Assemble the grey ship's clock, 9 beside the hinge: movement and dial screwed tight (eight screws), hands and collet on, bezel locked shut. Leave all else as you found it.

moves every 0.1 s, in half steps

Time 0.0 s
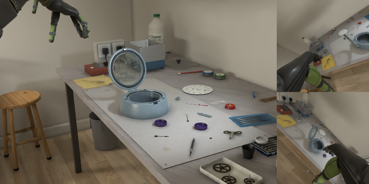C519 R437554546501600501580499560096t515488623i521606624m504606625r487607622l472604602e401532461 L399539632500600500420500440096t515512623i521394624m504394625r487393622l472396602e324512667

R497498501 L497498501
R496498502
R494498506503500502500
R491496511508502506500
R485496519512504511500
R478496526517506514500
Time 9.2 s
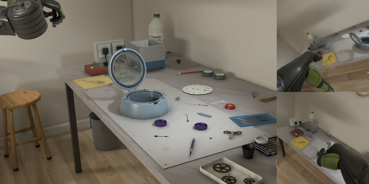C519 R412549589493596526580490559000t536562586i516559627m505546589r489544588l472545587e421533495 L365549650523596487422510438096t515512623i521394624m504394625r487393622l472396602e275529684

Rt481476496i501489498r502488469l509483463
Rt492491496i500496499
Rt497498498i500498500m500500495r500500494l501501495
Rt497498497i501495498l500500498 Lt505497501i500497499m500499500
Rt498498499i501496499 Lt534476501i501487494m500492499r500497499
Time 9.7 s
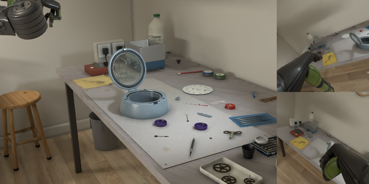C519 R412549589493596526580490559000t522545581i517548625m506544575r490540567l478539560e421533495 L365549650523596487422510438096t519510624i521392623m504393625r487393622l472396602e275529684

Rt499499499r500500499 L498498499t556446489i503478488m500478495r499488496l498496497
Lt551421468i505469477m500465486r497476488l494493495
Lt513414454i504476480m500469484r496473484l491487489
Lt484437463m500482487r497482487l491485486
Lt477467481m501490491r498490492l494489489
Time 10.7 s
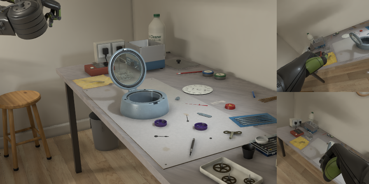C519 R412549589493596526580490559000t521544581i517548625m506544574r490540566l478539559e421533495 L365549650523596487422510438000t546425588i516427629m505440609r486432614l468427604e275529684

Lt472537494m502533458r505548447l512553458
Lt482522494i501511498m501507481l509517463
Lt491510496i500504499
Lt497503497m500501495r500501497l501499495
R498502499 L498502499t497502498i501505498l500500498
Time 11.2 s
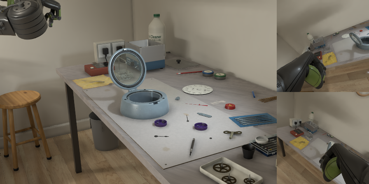C519 R412549589493596526580490559000t521544581i517548625m506544574r490540566l478539559e421533495 L365549650523596487422510438000t522455580i517448626m506457576r490460567l478461560e275529684

R498512499e501512503 L498512499m500500497e500514500
R498528499e501528503 L498528499t499501500e503532499
R497542498e501542503 L498542499e503544499
R498550499e500548500 L498550499e500548500
R498548499e500546500 L498548499e497546501
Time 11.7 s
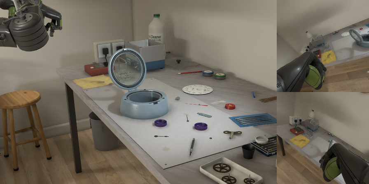C519 R412560589493596526580491559000t521544581i517548625m506544574r490540566l478539559e421541495 L365559650523596487422510438000t521456580i518452624m506457575r490460566l478461559e275537684

R498544499e500544500 L498542499e500544500
R498540499e501544503 L498542499e500544500
R498542499e501544503 L498542499e500544500
R498542499e501544503 L498542499e500544500
R499540497e501544503 L498540499e502544501
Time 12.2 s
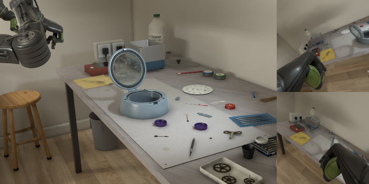C519 R412572589493596526580490559000t521544581i517548625m506544574r490540566l478539559e421554495 L365572650523596487422510438000t521456580i518452624m506457575r490460566l478461559e275550684

R499534497e501536503 L498534499e502538501
R498522499e502526504 L498522499e503528499
Re502514504 Le503514499
hold
hold
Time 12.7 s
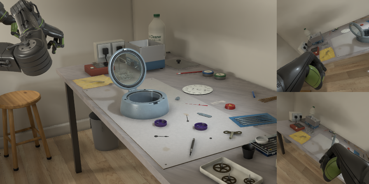C519 R412576589493596526580490559000t521544581i517548625m506544574r490540566l478539559e421560495 L365575650523596487422510438000t521456580i518452624m506457575r490460566l478461559e275556684

hold
hold
hold
B501497499
B502491497
L501498496 B503485495
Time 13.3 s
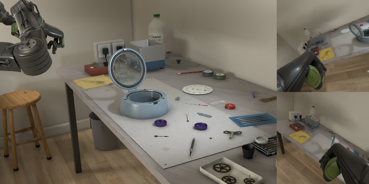C519 R413576588493596526581490558000t521544581i517548625m506544574r490540566l478539559e422560493 L366576650523596486422510438000t521456580i518452624m506457575r490460566l478461559e277556683

B504480493
B505475490
B506470489
B506466487
B507461486
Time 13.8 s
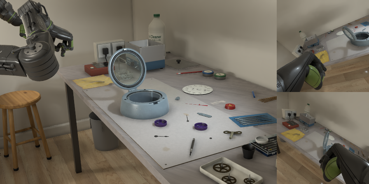C519 R426576574494596526583490555000t521544581i517548625m506544574r490540566l478539559e431560479 L381576637523596486420510441000t521456580i518452624m506457575r490460566l478461559e293556674

B508456484
B509452483
B510449481
B511445480
B511441479
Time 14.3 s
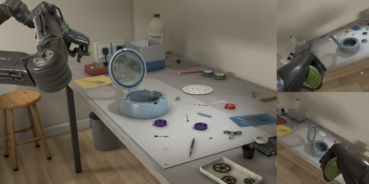C519 R446576547496596526586490550000t521544581i517548625m506544574r490540566l478539559e445560452 L406576613522596484416510447000t521456580i518452624m506457575r490460566l478461559e321556656

B511439478
B512436476
B512434475
B512432475
B513431475
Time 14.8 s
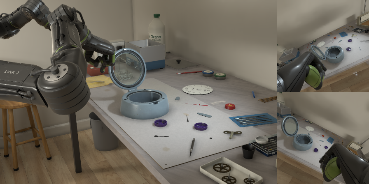C519 R471576509498596527590490541000t521544581i517548625m506544574r490540566l478539559e461560415 L437576578520596482412510454000t521456580i518452624m506457575r490460566l478461559e356556629

B513430475
B513429474
B513429474
B513429474
B512429474
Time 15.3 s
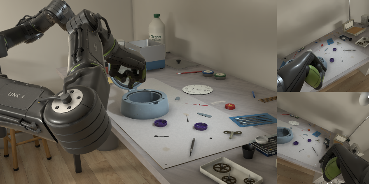C519 R494576465501596527594490532000t521544581i517548625m506544574r490540566l478539559e475560372 L467576537518596480407510463000t521456580i518452624m506457575r490460566l478461559e391556596

B512431475
B512432475
B512434476
B512437476
B512439478
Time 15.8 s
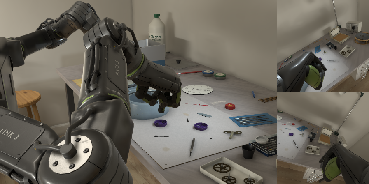C519 R512576422503596527597490523000t521544581i517548625m506544574r490540566l478539559e484560331 L492576496516596479404510472000t521456580i518452624m506457575r490460566l478461559e422556562

B511442479
B510446480
B509450481
B509453483
B508458485
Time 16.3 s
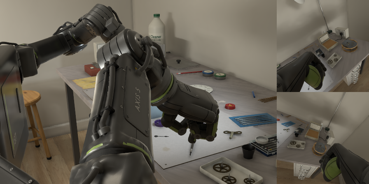C519 R523576386505596527598490516000t521544581i517548625m506544574r490540566l478539559e488560298 L509576462515596478403510479000t521456580i518452624m506457575r490460566l478461559e443556533

B507462486
B506467488
B506471489
B505477491
B504482493
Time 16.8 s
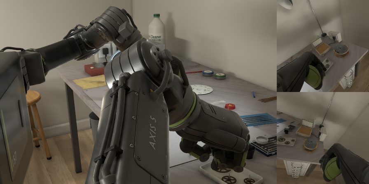C519 R528576364506596526599490512000t521544581i517548625m506544574r490540566l478539559e490560278 L517576440513596477402510484000t521456580i518452624m506457575r490460566l478461559e455556515

B503487496
B501492498
hold
hold
hold
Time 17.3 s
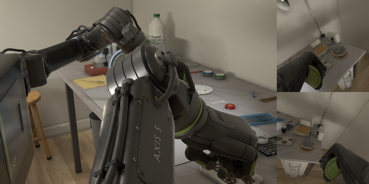C519 R529576360507596526599490511000t521544581i517548625m506544574r490540566l478539559e490560274 L519576436513596477402510485000t521456580i518452624m506457575r490460566l478461559e458556511

hold
hold
hold
hold
L497498501
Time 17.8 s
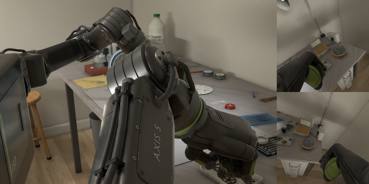C519 R529576360506596526599490511000t521544581i517548625m506544574r490540566l478539559e490560274 L519576436513596477402510485000t521456580i518452624m506457575r490460566l478461559e458556511

hold
hold
R537506513503496499500 L537508496497494498500
R574514526506490502500 L576518491494488498500
R593520531506488502500 L593524487493486500500
R594520532506490502500 L593524487492486497500
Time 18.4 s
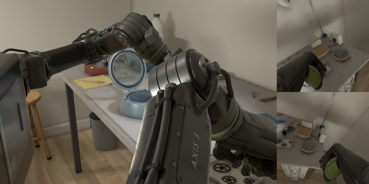C519 R542579365504596529598491516000t521544581i517548625m506544574r490540566l478539559e494563278 L532579435515595474403509477000t521456580i518452624m506457575r490460566l478461559e465559506

R590518531506490502500 L590520488493486496500
R587516532507488500500 L587520488493486496500e545512465
R585516531506488499500 L587520488492486497500e545512461
R587518532506490499500e532508550 L590522488492486497500e545514458
R592518532507490500500e532504557 L585532487493486496500e542518458
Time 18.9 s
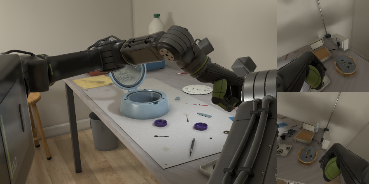C519 R567584373498594534596492526000t521544581i517548625m506544574r490540566l478539559e503567291 L558586431520593470407509465000t521456580i518452624m506457575r490460566l478461559e478563496

R590518531507490500500 L575542485493488496500
R584526532507490500500 L554562483495492497500
R574538533506490499500 L532580481
R548558532504494498500 L516586479499498497500
R523578527 L508584481e508538481
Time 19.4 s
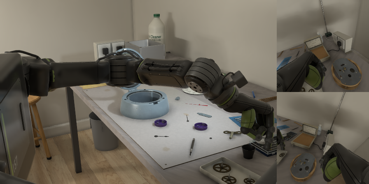C519 R588594382494592539594491534000t521544581i517548625m506544574r490540566l478539559e510571308 L571604427524592468409509459000t521456580i518452624m506457575r490460566l478461559e484572487

R504590522501500498500 L502552487
R493586517
R492552512
R495516504
hold
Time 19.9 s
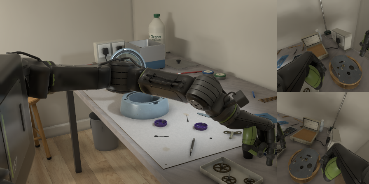C519 R588611386495592540593491534000t521544581i517548625m506544574r490540566l478539559e509580310 L572611425524592468410510459000t521456580i518452624m506457575r490460566l478461559e484575486

L499498502
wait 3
R498496499
hold
L500498500
hold
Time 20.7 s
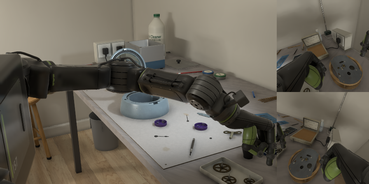C519 R588611386495592540593491534000t521544581i517548625m506544574r490540566l478539559e509580310 L572611425524592468410510458000t521456580i518452624m506457575r490460566l478461559e484575486

L498498499
hold
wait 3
R495522511e502506511 L506516477
R492546523e499516516 L514534454
R492558531e499524523 L517544442
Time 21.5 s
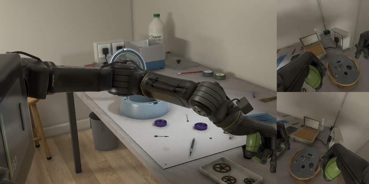C519 R588616389495592539593491534000t521544581i517548625m506544574r490540566l478539559e509581312 L574615420524592468409509459000t521456580i518452624m506457575r490460566l478461559e487577482

R493552529 L516540448
R493532517 L508522467500500500500
R496508507500500500500
hold
hold
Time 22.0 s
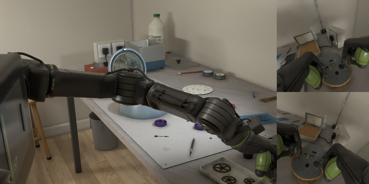C519 R587624393494592540593491534000t521544581i517548625m506544574r490540566l478539559e509585315 L576621413524592468409509459000t521456580i518452624m506457575r490460566l478461559e490580475

hold
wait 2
R498498499 L497500501
R498500499 L497502501
R497502501 L497504501
R497504501 L500504500
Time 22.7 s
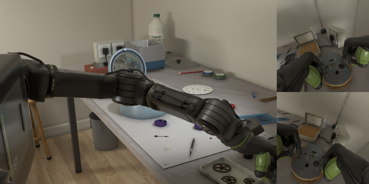C519 R587624392494592540593491534000t521544581i517548625m506544574r490540566l478539559e509585315 L576622413524592468409509459000t521456580i518452624m506457575r490460566l478461559e490580475

R497504501 L500502500
R497504501 L498502499
R497504501 L497504501
R497498501 L497496501
hold
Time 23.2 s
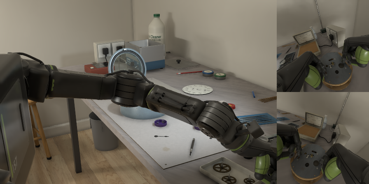C519 R587625393495592540593491534000t521544581i518548625m506544574r490540566l478539559e509585315 L576623413524592468409509459000t521456580i518452624m506457575r490460566l478461559e489581475

hold
Ri499500500
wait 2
R498498499
Ri500499500 L498500499
L498502499
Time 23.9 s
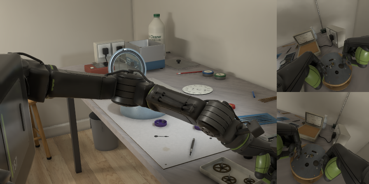C519 R587625393494592540593491534000t521544581i517548624m506544574r490540566l478539559e509585315 L576622413524592468409509459000t521456580i518452624m506457575r490460566l478461559e490581475

L497504501
L497504501
L497504501
hold
L498502499
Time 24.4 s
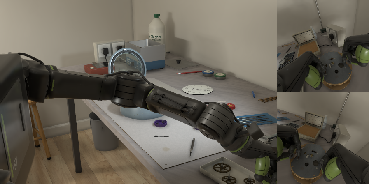C519 R587625393494592540593491534000t521544581i517547624m506544574r490540566l478539559e509585315 L576624413524592468409509459000t521456580i518452624m506457575r490460566l478461559e489581475

L498504499
L497504501
L499504502
L499502502
L497502501
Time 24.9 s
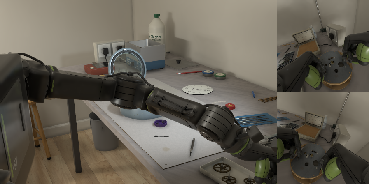C519 R587625393494592540593491534000t521544581i517547624m506544574r490540566l478539559e509585315 L576625413524592468409509459000t521456580i518452624m506457575r490460566l478461559e489582475

L498502499i499497502
Ri500501500 L497498501i500501500
L497498501i499497501
Ri500499500 Li499499500
Ri500500501 Li500501500
Li499499501
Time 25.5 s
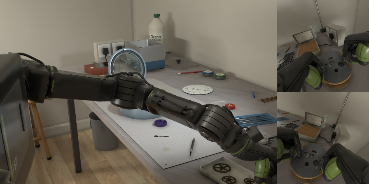C519 R587625392494592540593491534000t521544581i517547624m506544574r490540566l478539559e509585315 L576625413524592468409509459000t521456580i517451625m506457575r490460566l478461559e489582475

Ri500501500 Li499500500
Li500502499
R501496496 L502496508500502500500
R507494490500502500500 L504494519i500499500
R510492485500504500500i500502501 L507490526498504499500i500499501
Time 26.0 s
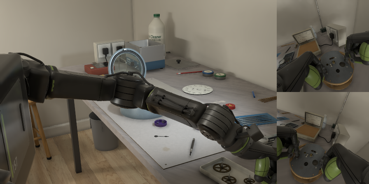C519 R588625391495592540594491534000t521544581i518546624m506544574r490540566l478539559e509585315 L577625415523592468409509459000t521456580i518455623m506457575r490460566l478461559e489582476

R509492487500504500500 L506492523
R506496492 L503494517500502500500i500498501
L501498506
L500500500
hold
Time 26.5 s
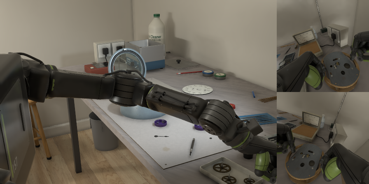C519 R590624390495592540594491532000t521544581i518548625m506544574r490540566l478539559e509585315 L578625419523592467408509461000t521456580i518452624m506457575r490460566l478461559e488582478

hold
hold
R498502499 L497502501
R498506499 L497506501
R497508501 L497508501
R496508499 L498508499
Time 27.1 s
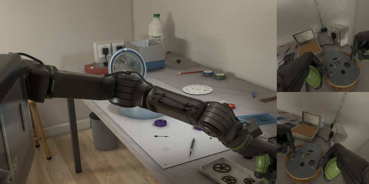C519 R590626390495592540594491532000t521544581i518548625m506544574r490540566l478539559e509585315 L578626419523592467408509461000t521456580i518452624m506457575r490460566l478461559e488582478

R496508499 L498508499
R497508501 L497506501
Ri499500500 Li499499500
L498500499
Li499500500
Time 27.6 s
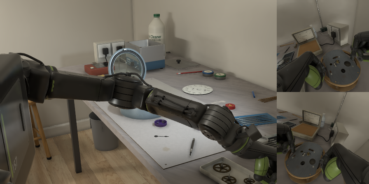C519 R590628390495592540594491532000t521544581i517548624m506544574r490540566l478539559e509586316 L578628419523592467408509461000t521456580i517452624m506457575r490460566l478461559e487583478

Li500501500
R497500498
R496504499 L497504498i499500500
R494510501 L496508495i500499500
R492512502 L496510492
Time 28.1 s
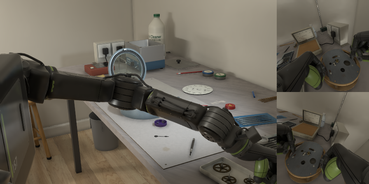C519 R589629390495592540594491532000t521544581i517548625m506544574r490540566l478539559e508587316 L578629418523592467408509461000t521456580i517453624m506457575r490460566l478461559e487584477

R489510502 L494510491
R491506503 L497504491
R494500506 L499500490i499497501
R494500508 L501498491
R493498510 L501496488i499497501
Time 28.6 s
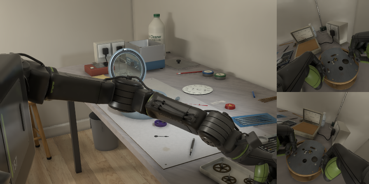C519 R588630391495592539594491532000t521544581i517548625m506544574r490540566l478539559e508588315 L578631417523592467409509461000t521456580i517453624m506457575r490460566l478461559e488585476

Li499497501
Li499497501
hold
hold
R494494508 L499492490
